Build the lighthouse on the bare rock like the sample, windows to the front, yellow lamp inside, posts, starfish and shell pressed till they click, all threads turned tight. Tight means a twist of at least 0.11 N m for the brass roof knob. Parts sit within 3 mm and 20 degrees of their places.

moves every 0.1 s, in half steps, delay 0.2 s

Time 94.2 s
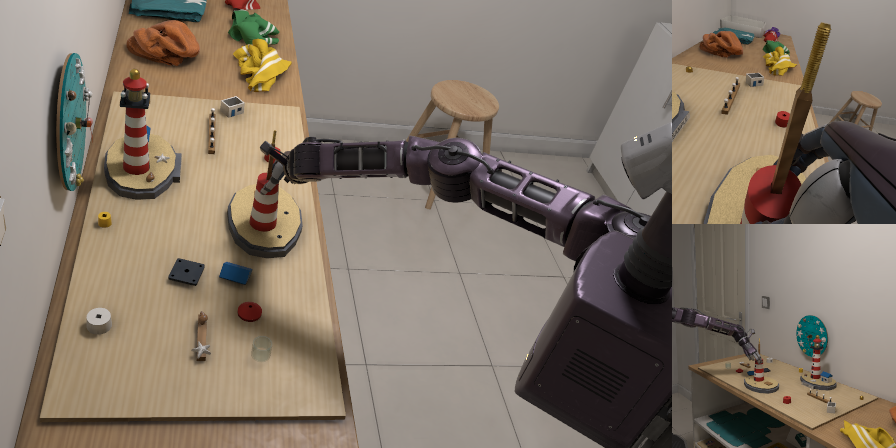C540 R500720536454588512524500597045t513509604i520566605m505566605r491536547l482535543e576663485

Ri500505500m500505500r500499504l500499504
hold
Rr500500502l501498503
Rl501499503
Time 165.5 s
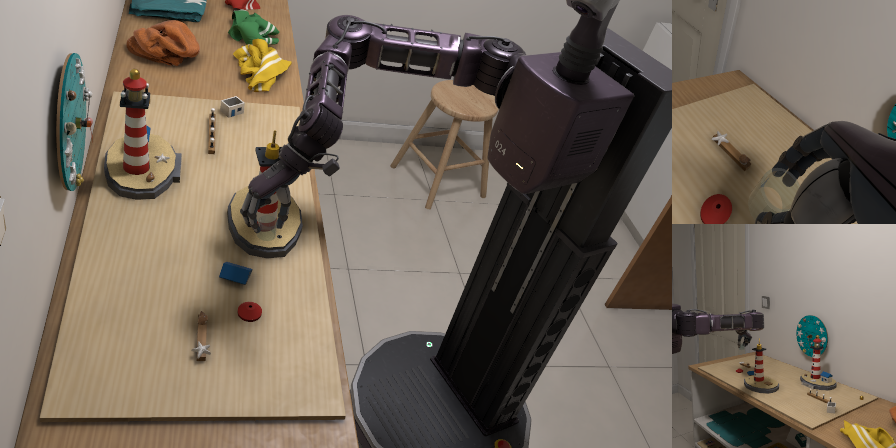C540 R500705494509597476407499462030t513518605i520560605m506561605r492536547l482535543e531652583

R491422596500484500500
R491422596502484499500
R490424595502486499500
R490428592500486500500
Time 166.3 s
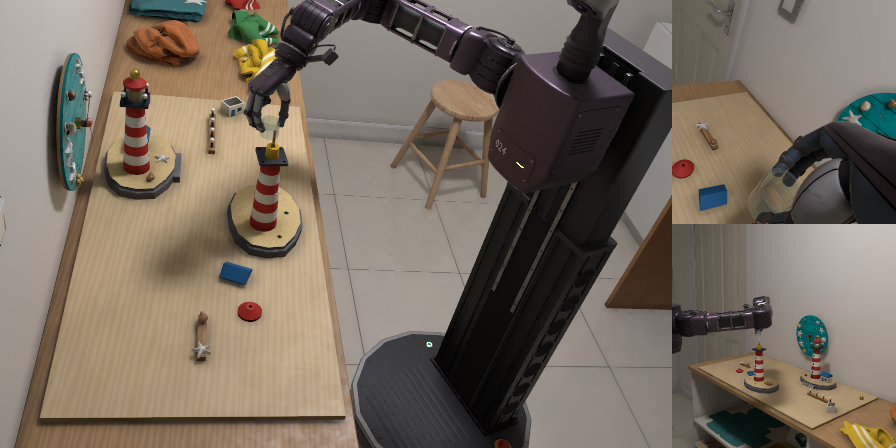C540 R496678530514597478416500445030t513518605i520560605m506561605r492536547l482535543e543645611

R498510530
hold
R501502502
hold
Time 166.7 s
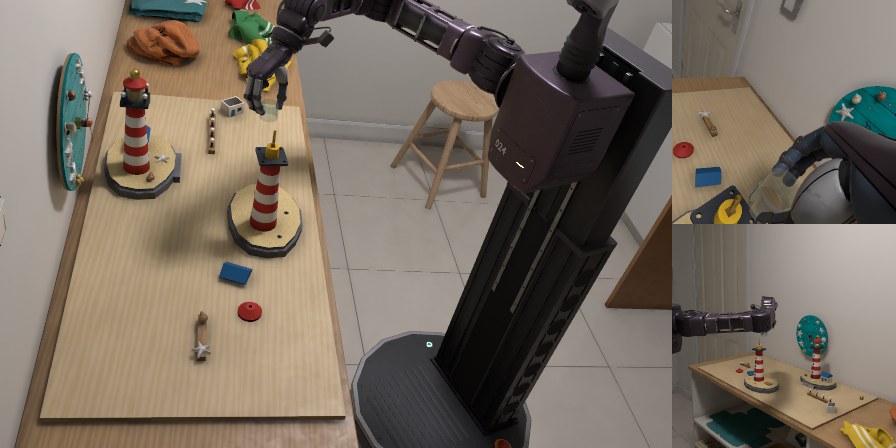C540 R495679542516597479420500441030t513518605i520560605m506561605r492536547l482535543e548647617

hold
hold
hold
R502500496
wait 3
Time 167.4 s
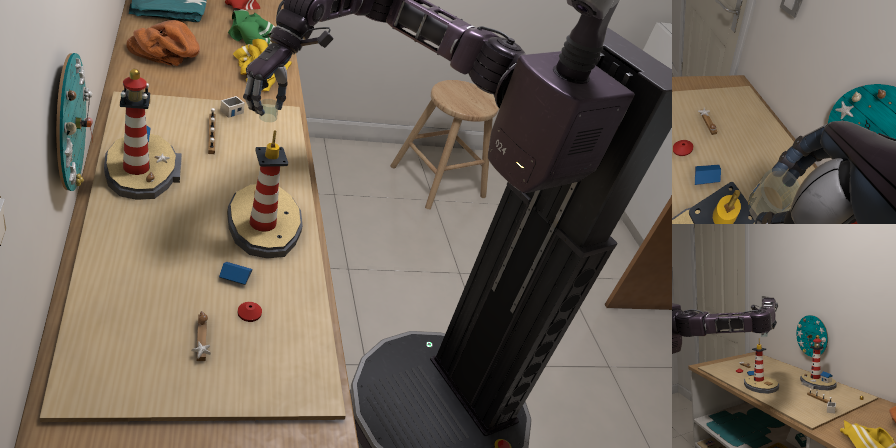C540 R495679542516597479420500441030t513518605i520560605m506561605r492536547l482535543e548647617

R511500491501500502500
R517502482e498494497
R524506470504500502500e496492493
R524512468504500502500e496492493
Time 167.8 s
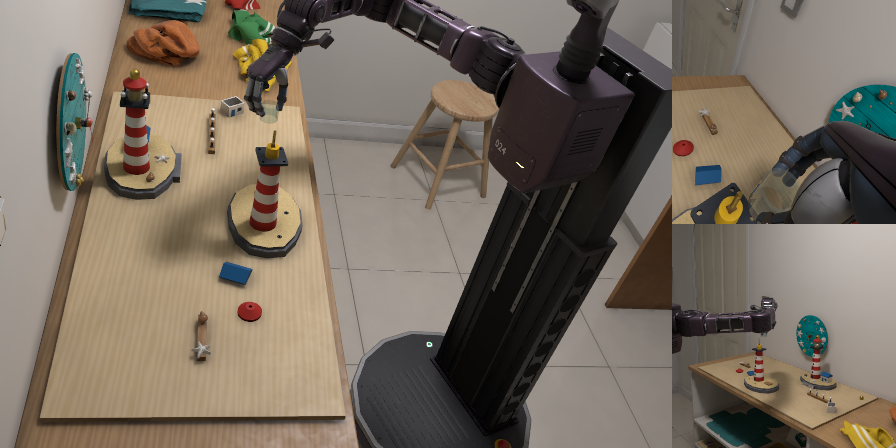C540 R496680541515597480420500441030t513518605i520560605m506561605r492536547l482535543e547647617

R518518476e497498495
R510524489e500504500
R503532498e502510503
R502536499e498516501
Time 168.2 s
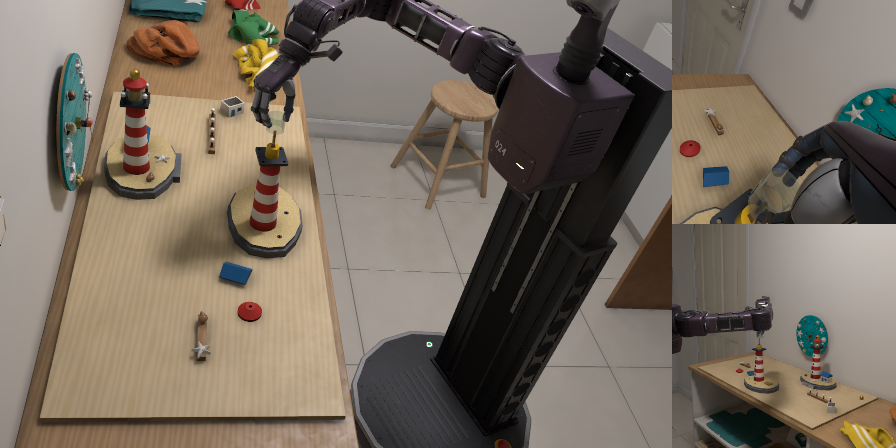C540 R499683536514597481420500441030t513518605i520560605m506561605r492536547l482535543e547646615

R502538499e499516503
R503540498e502510503
R503540498e501508502
R502532499e500510500
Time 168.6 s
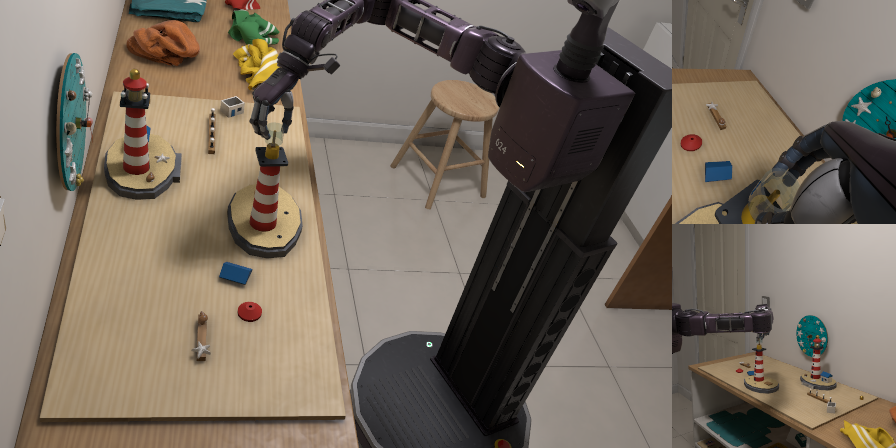C540 R499691536514597481420501441030t513518605i520560605m506561605r492536547l482535543e546648616

R502526499
R502520499t501507499i500497500
R502512499t500502500i500499500m500499500
Rt500499500i500501500m500501500
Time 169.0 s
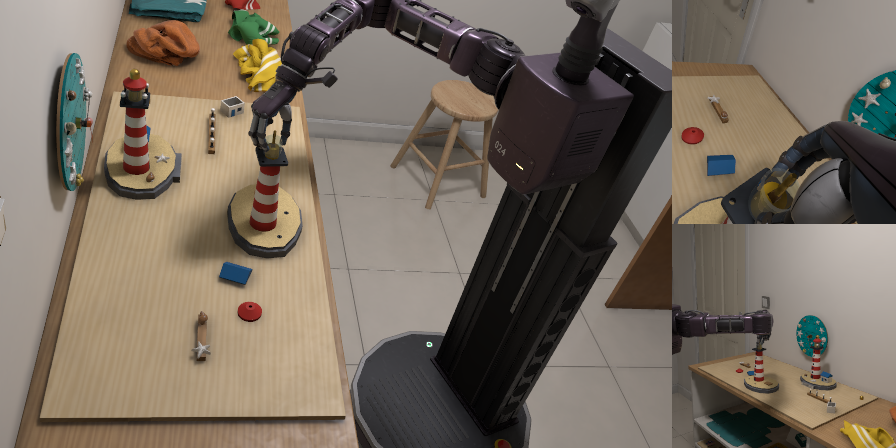C540 R499696536514597481420500441030t513518605i520560605m506561605r492536547l482535543e546650616

Rt500497500i500503500m500503500
Rt500495500i500505500m500505500
Rt500491500i500509500m500509500r500500503l500499503
Rt500493500i500507500m500507500r500499503
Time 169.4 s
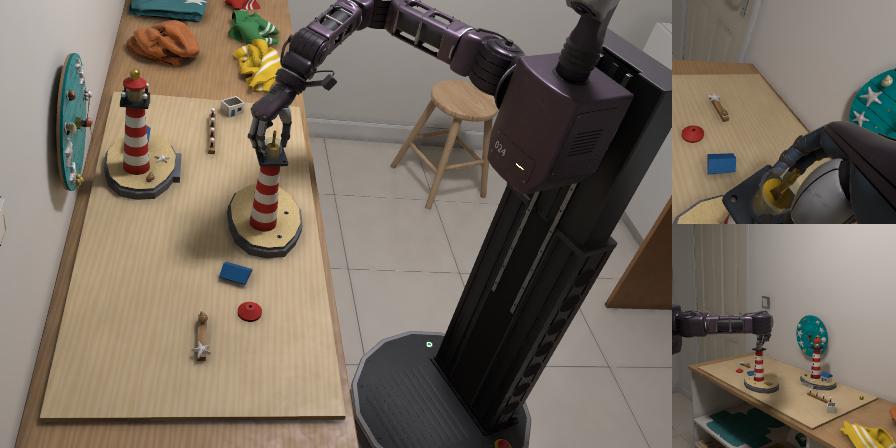C540 R499697536514597481420500441035t513515605i520563605m506563605r492536547l482535543e546650616

Rt500496500i500504500r500498506l501498505
Rl500500503
Rr500500503l500500502
Rr500500502l500500501
